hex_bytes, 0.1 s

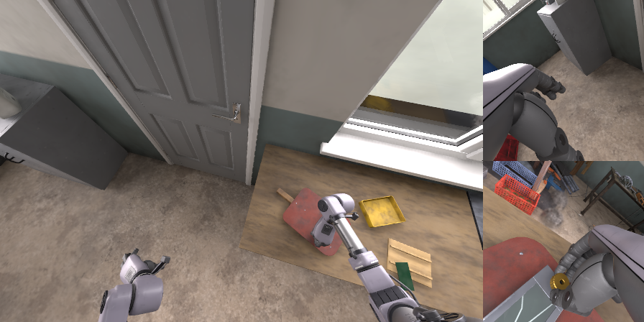R 352 895 74, -1 100 1, -37 1 -93, 18, tips 15 30 124, 22 63 125, 5 62 125, -12 42 56, -28 40 51. L -348 773 -18, -5 99 12, 92 9 -39, 96, tips 15 12 123, 26 -105 124, 5 -106 125, -16 -106 122, -40 -102 103. Base. Head -15 63. Camera 952, 0 89 46, 100 0 0

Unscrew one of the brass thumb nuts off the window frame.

8008008008017FC7F2F83800800800800800800800800800800800800800800800800800800800800800000800800800800800800800800800800800800800800800800800800800800
